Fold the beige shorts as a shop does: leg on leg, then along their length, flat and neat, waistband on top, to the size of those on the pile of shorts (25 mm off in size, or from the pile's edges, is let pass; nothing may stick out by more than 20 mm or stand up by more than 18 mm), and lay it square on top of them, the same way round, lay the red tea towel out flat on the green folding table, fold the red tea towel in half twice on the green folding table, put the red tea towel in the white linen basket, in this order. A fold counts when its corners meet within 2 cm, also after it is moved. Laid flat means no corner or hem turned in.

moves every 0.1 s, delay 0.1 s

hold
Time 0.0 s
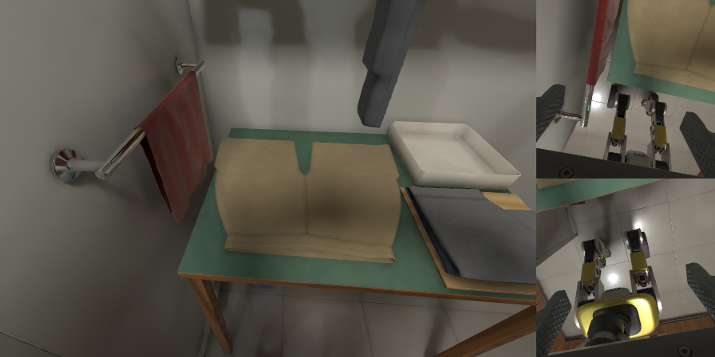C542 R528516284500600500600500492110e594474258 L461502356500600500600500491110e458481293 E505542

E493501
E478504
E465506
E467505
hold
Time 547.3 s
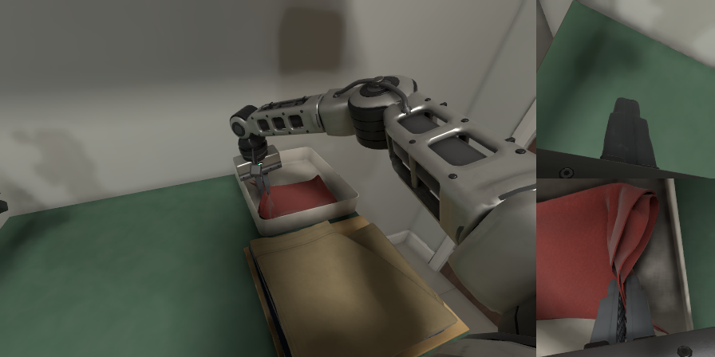C535 R496604382519598506407520470004e539529335 L364580342485583553588486546000e387547243 E469536

R497502499501495497500
R498501499501497498500
R499501499501498499500
hold
R500500500500500500500
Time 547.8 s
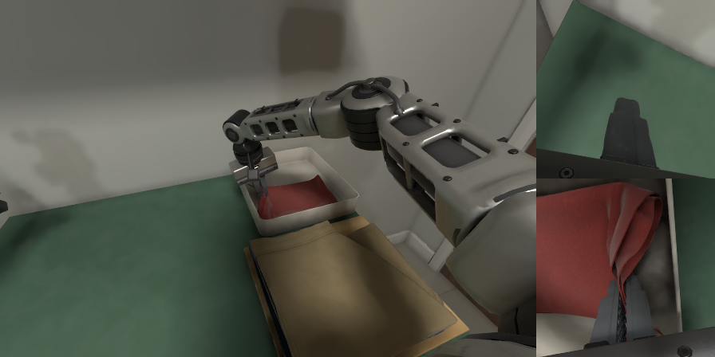C535 R495605382523597509410524464004e537529335 L364580342485583553588486546000e387547243 E469536

hold
R500500500500500500511
hold
hold
hold
hold
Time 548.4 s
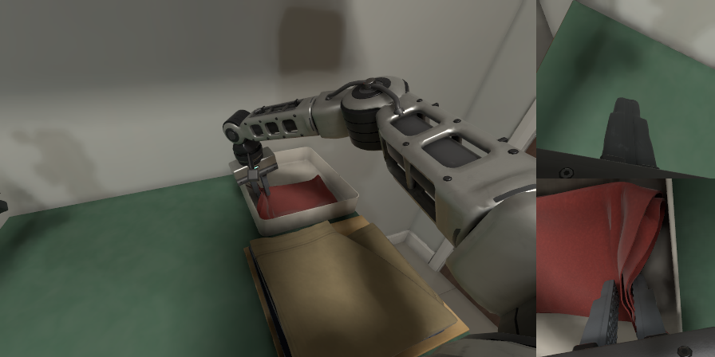C535 R495605382523597509410524464015e537529335 L364580342485583553588486546000e387547243 E469536

hold
R500499500
R499497500
R498494500e498493499
R498493499
R498492499
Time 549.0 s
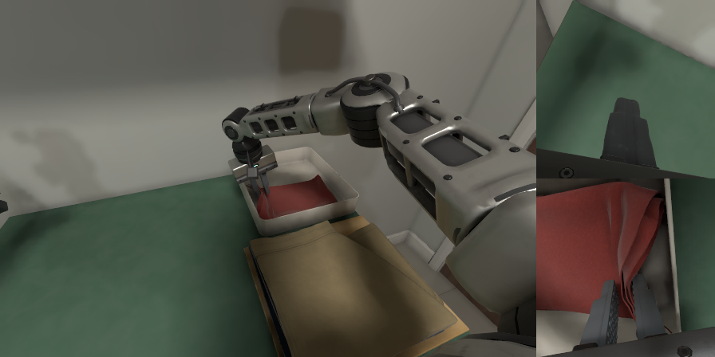C535 R495604382522597509410524465015e537528335 L364580342485583553588486546000e387547243 E469536

R498492499
R498491500
R498491499
R498491499
R498491499
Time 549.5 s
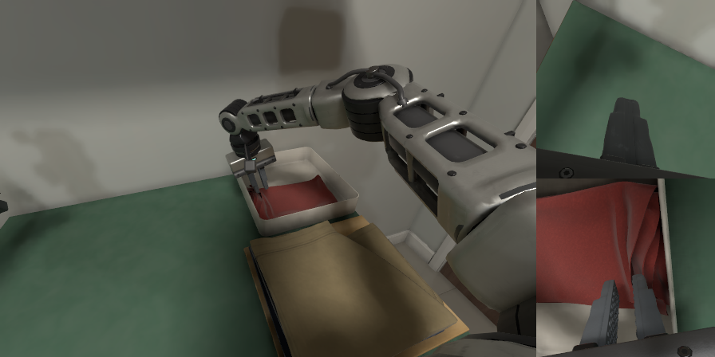C535 R494599381522597509410524464015e537525335 L364580342485583553588486546000e387547243 E469536

R498491500
hold
hold
R500500499
hold
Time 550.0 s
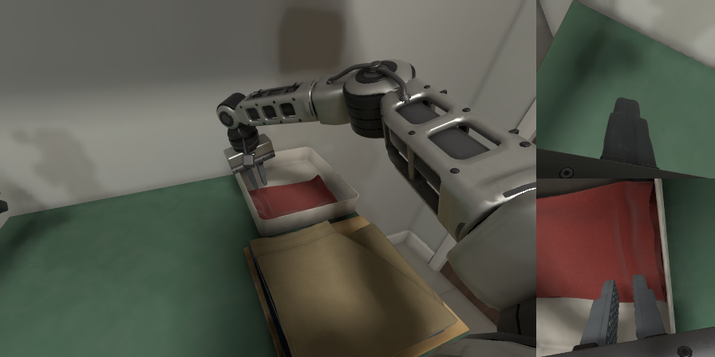C535 R493596381522597509410524465015e536524335 L364580342485583553588486546000e387547243 E469536

R500500500
R500500501500500500503
R500499502501500501500
R499497502501500503504
R499495504502500504500
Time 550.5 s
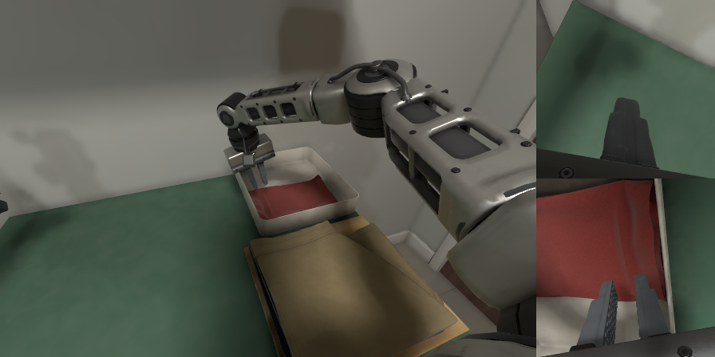C535 R493596382521597510409524465022e537524335 L364580342485583553588486546000e387547243 E469536

R499494506503501504505
R499493507503501505500
R499493507504500506507
R500493508504500506500
R500494509504501506513
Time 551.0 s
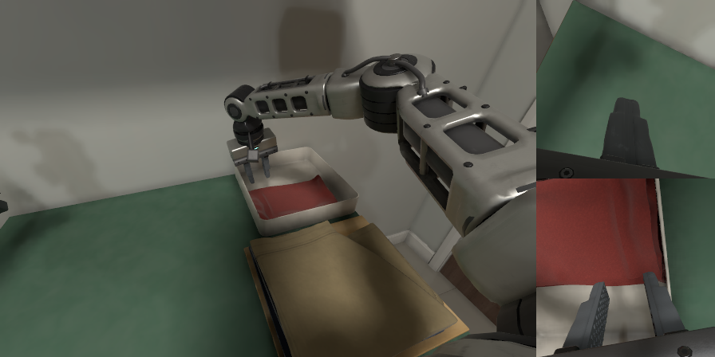C535 R492592385512598516407517466034e542522335 L364580342485583553588486546000e387547243 E469536

R500494511504501506500
R500495511504500506513
R501495511504500506500
R501495511503500505510
R502496511503501505500
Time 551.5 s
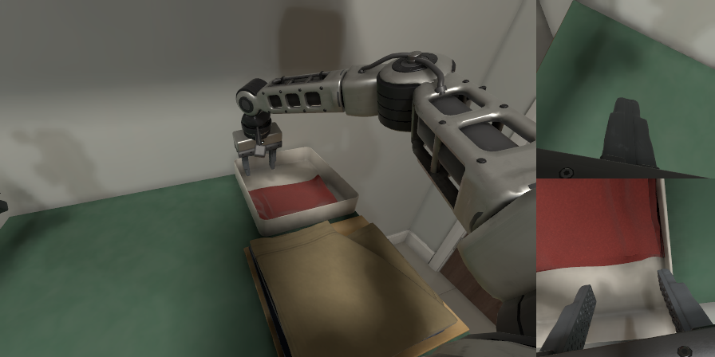C535 R493589391502597523406509468070e547522335 L364580342485583553588486546000e387547243 E469536

R502498510503501505507
R501498509503500504500
R501498507502500503500
R501499504
Re500497499
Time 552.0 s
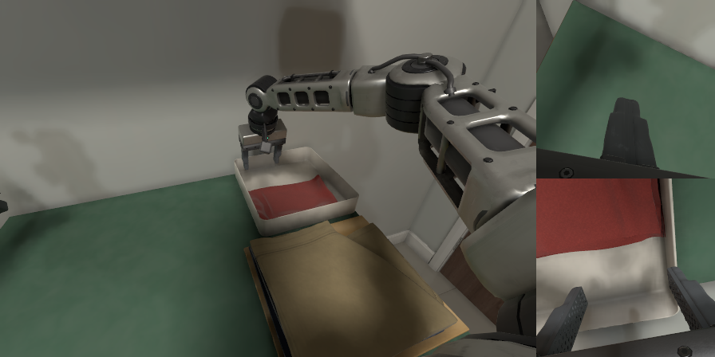C535 R494588396495596527405504469077e550522335 L364580342485583553588486546000e387547243 E469536

hold
hold
R505499502500500500503
R511498505500500500506
R515496507499500500500
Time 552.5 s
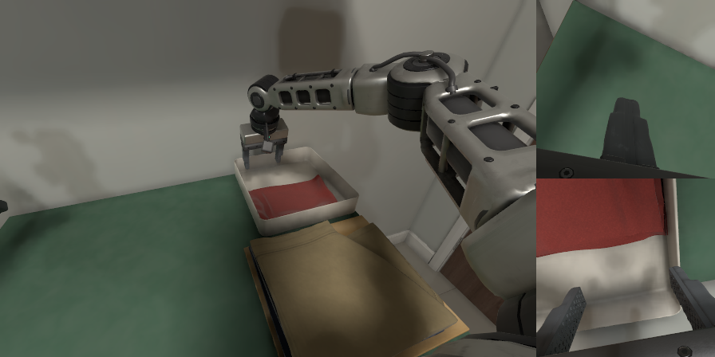C535 R495588396495596527405503469083e551521334 L364580342485583553588486546000e387547243 E469536

R517496508499500500505
R520497509499500499500
R521497509499500499505
R523497509499500500500
R524498510499500500505
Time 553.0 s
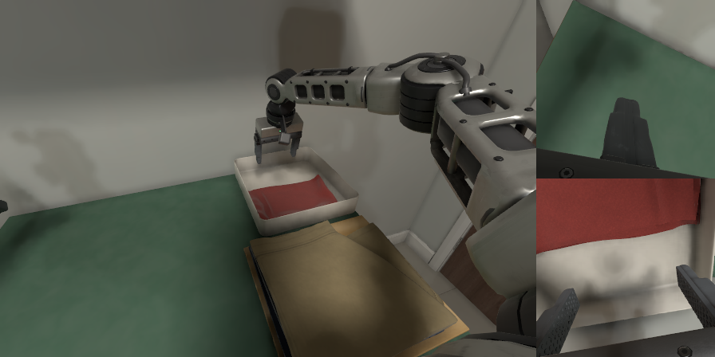C535 R505586401495597525405504469093e555522334 L364580342485583553588486546000e387547243 E469536

R524500510498500499500e506500498
R524500509498500499505e505500499
R523500509e506501499
R523501509499500500504
R521501508
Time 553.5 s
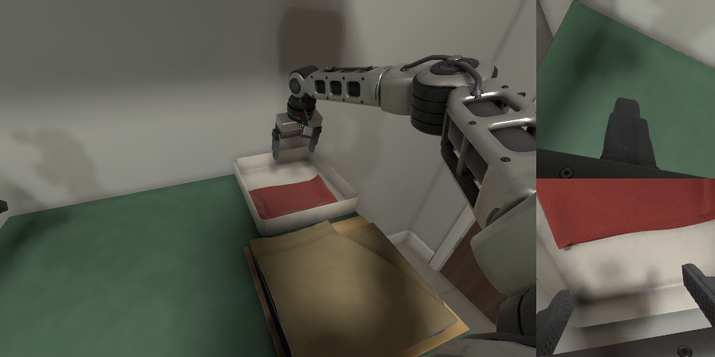C535 R518585406496597523405503469107e559523333 L364580342485583553588486546000e387547243 E469536

R519501507499500499503
R516501506
R512501504499500500500
R507501502
hold
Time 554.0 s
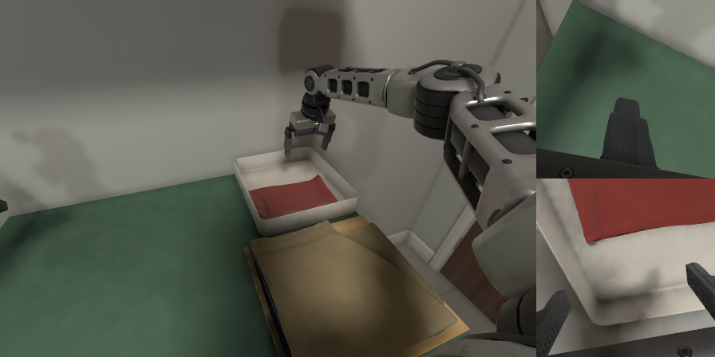C535 R527586409496598521405503469110e561524333 L364580342485583553588486546000e387547243 E469536

R500500500
hold
R501500500500500500494
R503502500
R506504500500500500494
R507505500
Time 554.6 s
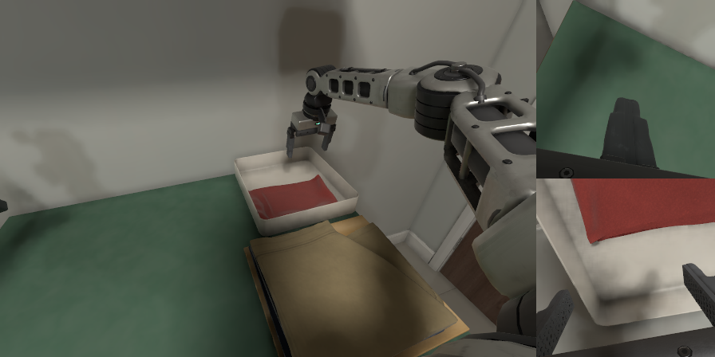C535 R528586409496598521405503469104e561525333 L364580342485583553588486546000e387547243 E469536

R507504500501500500494
R506504499
R507505499501501500494
R507505500
R507505500501500500494
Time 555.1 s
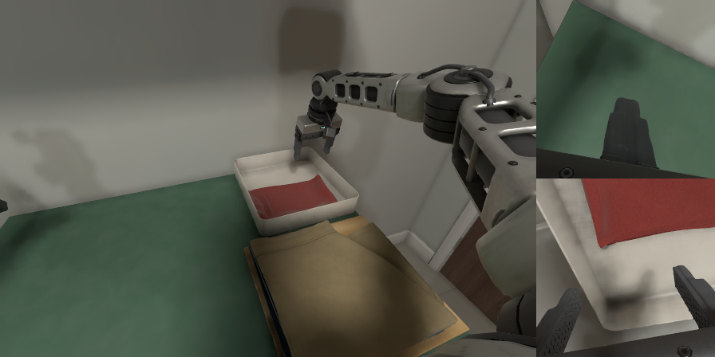C535 R531589409496597522405503469088e565526332 L364580342485583553588486546000e387547243 E469536

R507505499
R507505499501500501494
R507504500
R507505500501500500494
R504508500
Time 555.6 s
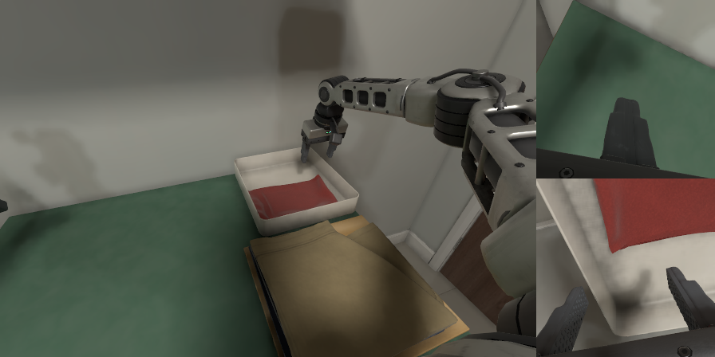C535 R535591409496597524405503469076e568527331 L364580342485583553588486546000e387547243 E469536

R503511500500500500494
R502512500
R501512500500500500494
R501512501e497502501
R501513501500500500494
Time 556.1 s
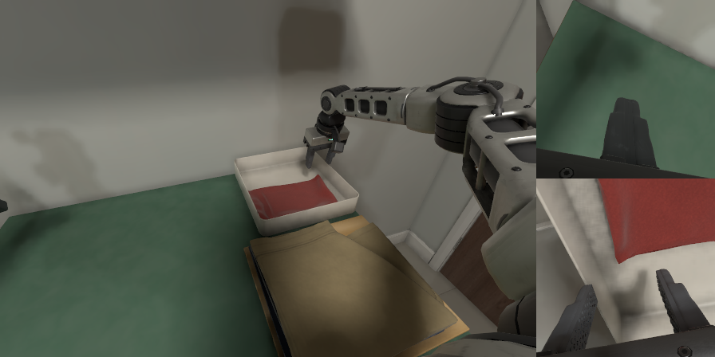C535 R537597408496597524405504469058e569529331 L364580342485583553588486546000e387547243 E469536

R501513501
R501516500500500500494
R502512501
R500501500500500501494
hold
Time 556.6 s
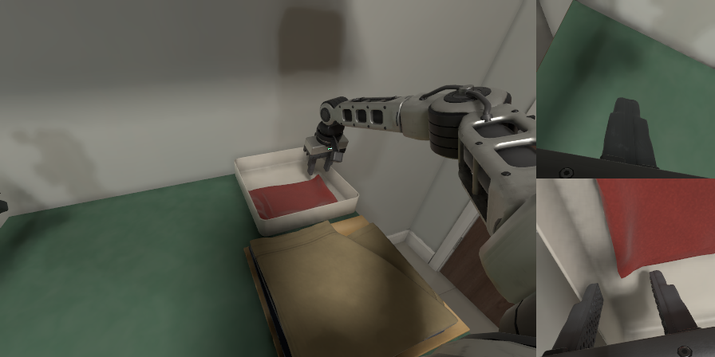C536 R538603409496597524405504470046e568531331 L364580342485583553588487546000e387547242 E469536

R500500500500499500494
hold
R500500500500500500494
hold
R500500500500500500494
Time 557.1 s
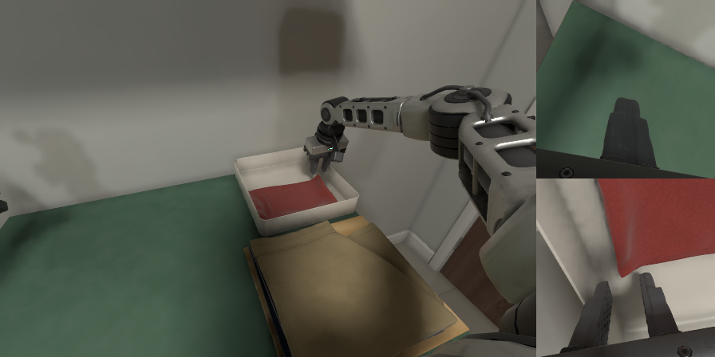C535 R538603409496597524405503469028e568531332 L364580342485583553588486546000e387547243 E469536

hold
R500500500500500500494
hold
R500500500500500500494
hold
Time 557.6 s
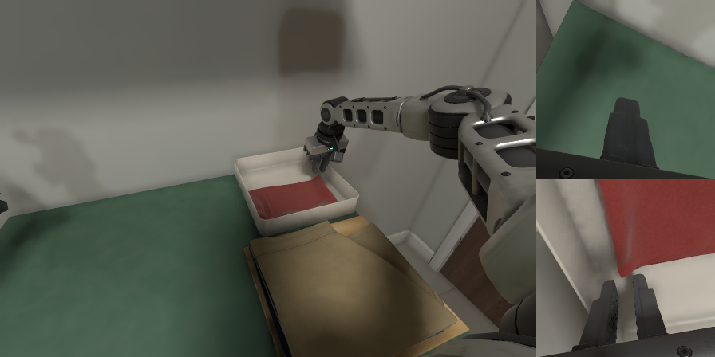C535 R538603409496597524405503469016e568531331 L364580342485583553588486546000e387547243 E469536

R500500500500500500497
hold
R500500500500500500497
R499500500
R499501500
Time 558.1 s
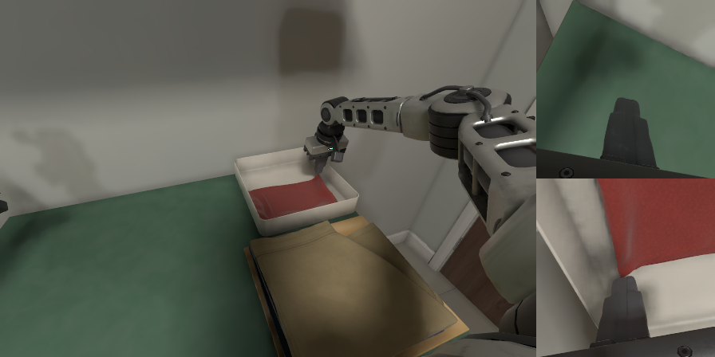C535 R538603409496597524405503469000e568531331 L364580342485583553588486546000e387547243 E469536

R499502499
R500503500
R500505500
R499508501
R499509501
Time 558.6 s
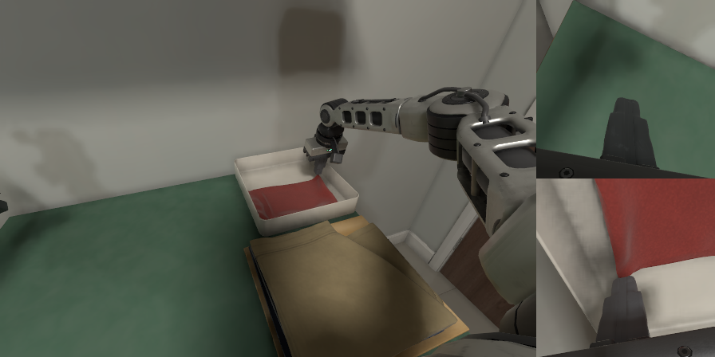C535 R537604409496597524405503469000e568532332 L364580342485583553588486546000e387547243 E469536

R499509501
R499509500
R499509500
R499507501
R499505501
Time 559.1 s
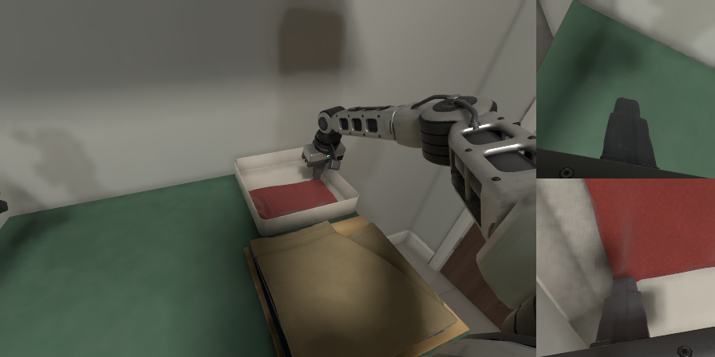C535 R537609409496597524405503469000e566535332 L364580342485583553588486546000e387547243 E469536

hold
hold
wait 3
R501500500
hold
hold
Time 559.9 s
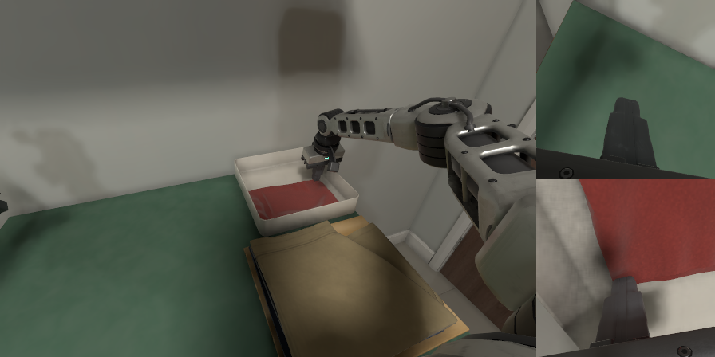C535 R537611409496597524405503469000e565535332 L364580342485583553588486546000e387547243 E469536

hold
R500502499
hold
R500502500
hold
hold
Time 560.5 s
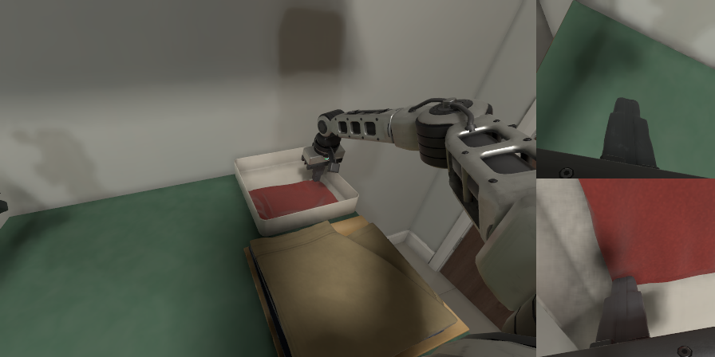C535 R537611409496597524405503469000e565536332 L364580342485583553588486546000e387547243 E469536

hold
R500502500
R500503500
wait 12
R500500500
R500496500
R500493500
R500490500
R500488500
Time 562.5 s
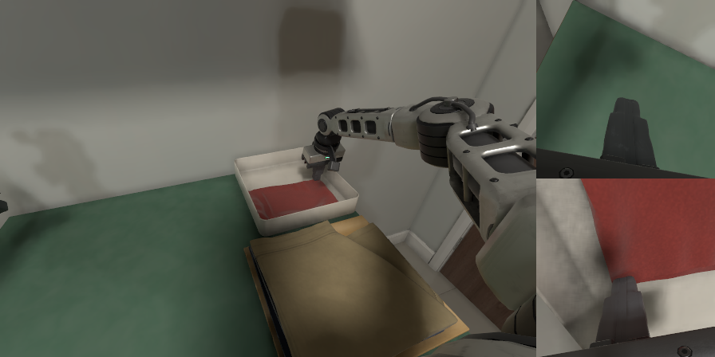C535 R537610409496597524405504469000e566535332 L364580342485583553588486546000e387547243 E469536

R499487500
R499486500
R499485500500500500510e500490500 Le500500501
R499485500500500500508
R498486500500500500510
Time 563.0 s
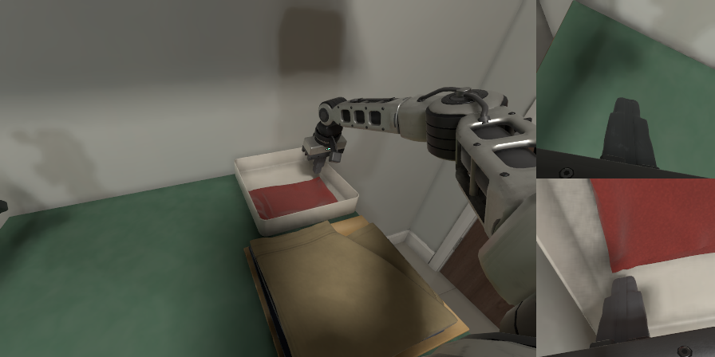C535 R537602409496597524405503469006e567531332 L364580342485583553588486546000e387547243 E469536

R496487500
R494487500500500500520
R493488499
R492489500500500500523
R492491500
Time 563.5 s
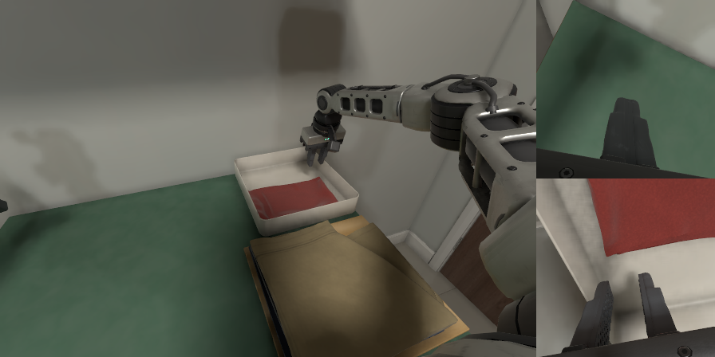C535 R534595409496597525405503469026e567528332 L364580342485583553588486546000e387547243 E469536

R493492500500500500517
R493493500
R494495500
R497498500
hold
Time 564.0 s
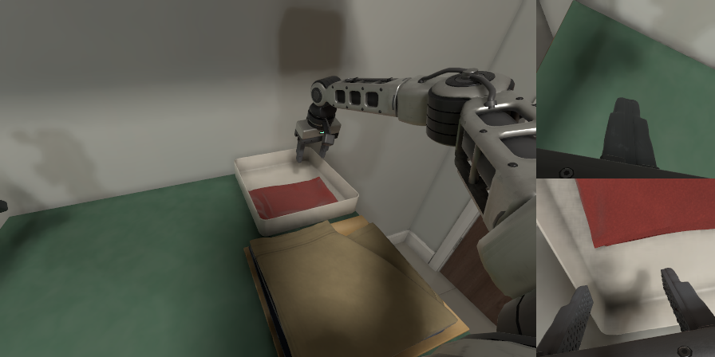C535 R530591409496597524405503469066e565526332 L364580342485583553588486546000e387547243 E469536

R500500500
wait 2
R503501499500500500460
R506502499500500500460
R508504500500500500460
R508505500500500500474
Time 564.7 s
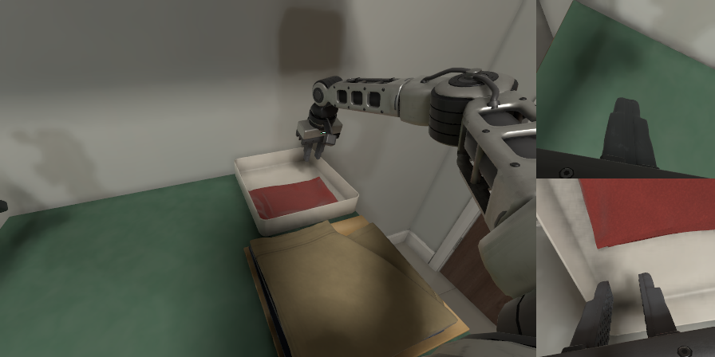C535 R532591409496597524405503469015e566526332 L364580342485583553588486546000e387547243 E469536

R509506499
R509506499
hold
hold
R500500500
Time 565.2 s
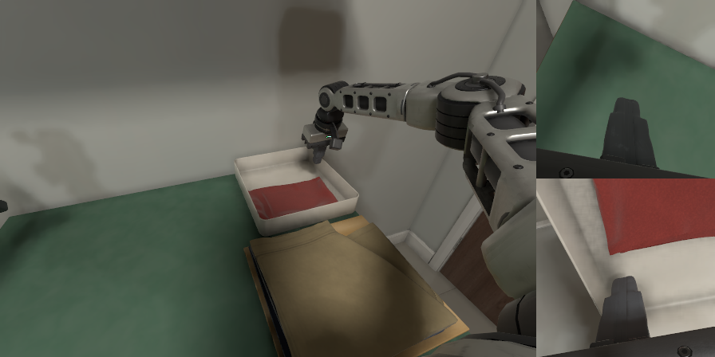C535 R535594408496597524405503469000e569528331 L364580342485583553588486546000e387547243 E469536

hold
R501501500
R503506500
R506512501
R506516501
R504517500
R502518500
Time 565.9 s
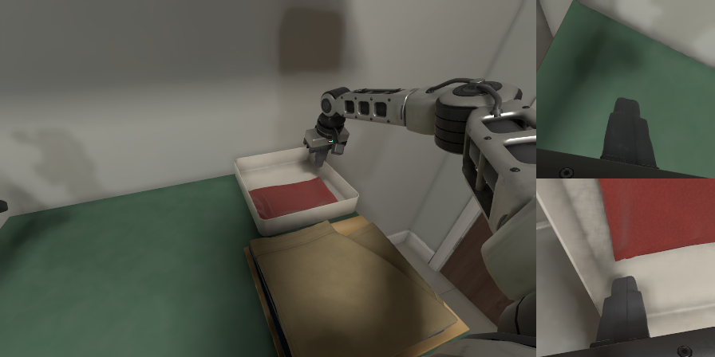C535 R537598409496597524405504469000e569530331 L364580342485583553588486546000e387547243 E469536

R501518501e494505502 Le500500500
R500517501
R500514500
R501512499
R500510500
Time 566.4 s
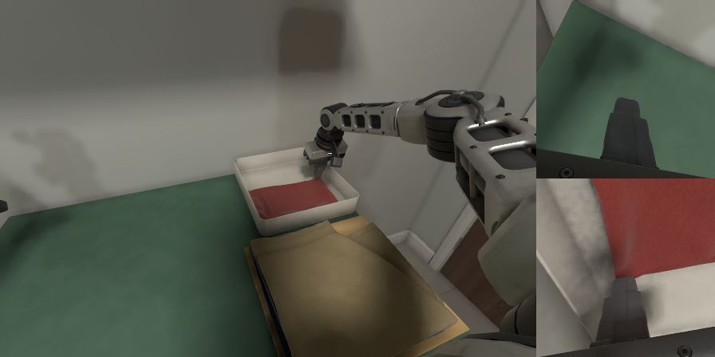C535 R538608409496597524405503469000e567533332 L364580342485583553588486546000e387547243 E469536

R500507500
R500504500
hold
hold
R500502500
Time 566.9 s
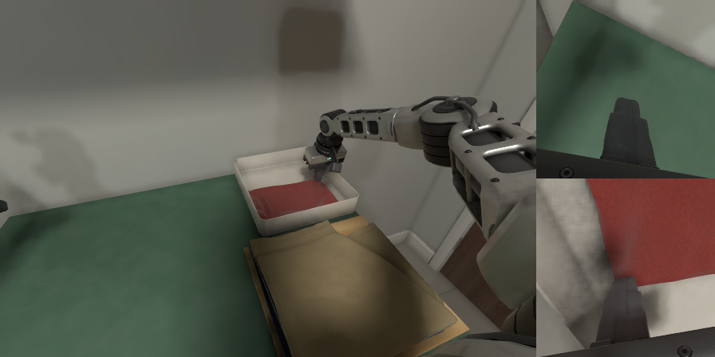C535 R538611409496597524405503469000e566535332 L364580342485583553588486546000e387547243 E469536

R500503500
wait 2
R499501500
R498501500
R497501500
R496501500
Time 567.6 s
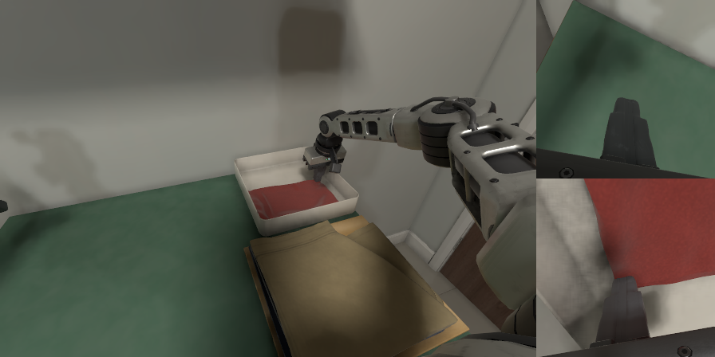C535 R538611409496597525405503469000e566535332 L364580342485583553588486546000e387547243 E469536

R496501500
R497501501
R498501501
R497501500
R497501500
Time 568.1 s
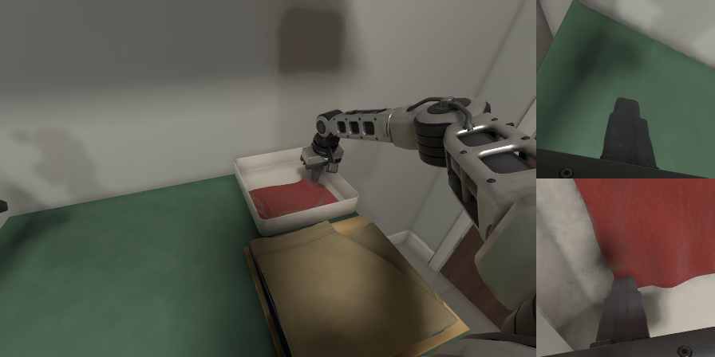C535 R536611409496597524405504469000e565535332 L364580342485583553588486546000e387547243 E469536

R497501500
hold
hold
hold
R499498500
R499495500
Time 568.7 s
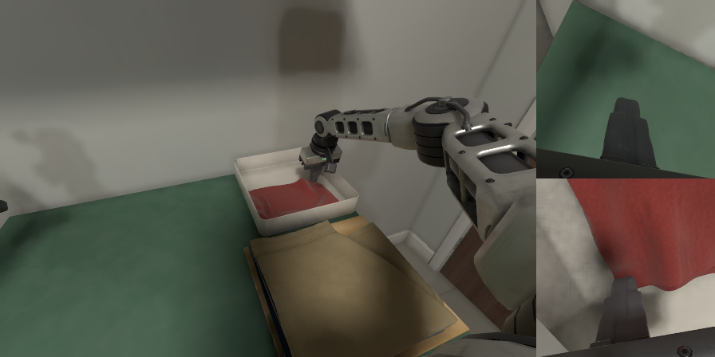C535 R535611409496597525405504469000e564535333 L364580342485583553588486546000e387547243 E469536

R500492501
R501490501
R500489500
R500488500
R500487500
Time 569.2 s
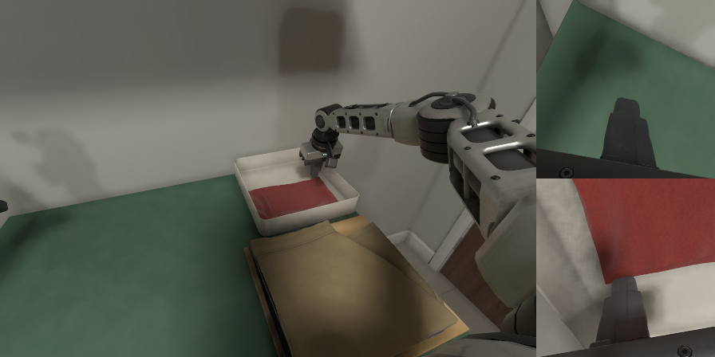C535 R535607409496597525405504469000e565533332 L364580342485583553588486546000e387547243 E469536

R500486500500500500510
R500487500499500500507
R499486500499500500516
R497486500500500500500
R496487499500500500517
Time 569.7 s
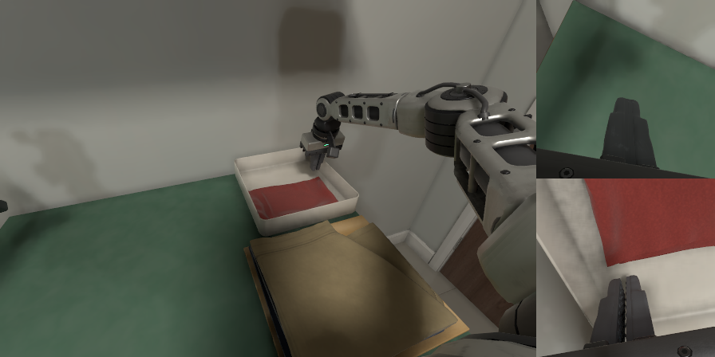C535 R535600409496597524405503469009e566530332 L364580342485583553588486546000e387547243 E469536

R495488499500500500500e499490499
R495489500500500500522e497490500
R494490500e498496500
R494492500500500500518e498497500
R495494500e497497501
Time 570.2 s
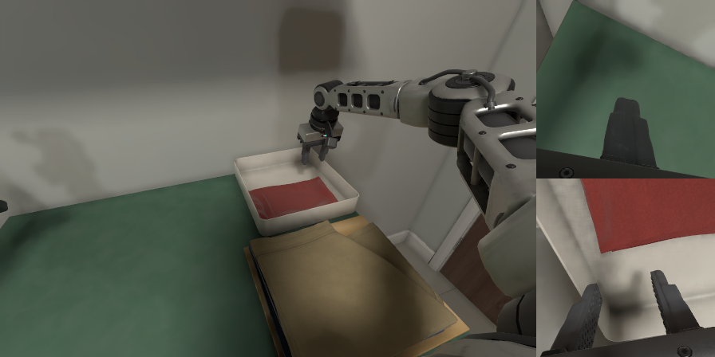C535 R532593409496597524405503469048e566527332 L364580342485583553588486546000e387547243 E469536

R495495500
hold
R499499500
hold
hold
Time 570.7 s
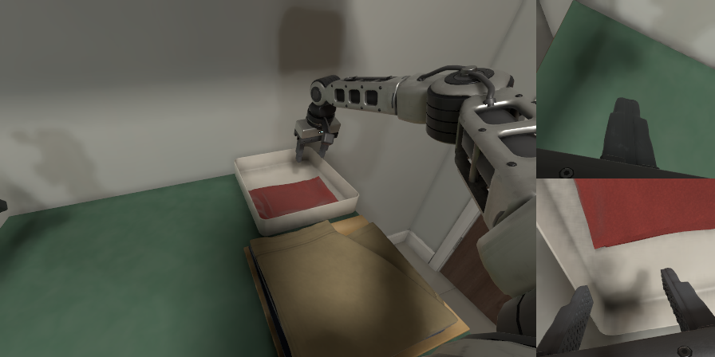C535 R530591409496597524405503469066e565525332 L364580342485583553588486546000e387547243 E469536

R496499499501500498505
R492498498501501496513
R488497497502501495500
R486497497502502495509
R485496497503502494500
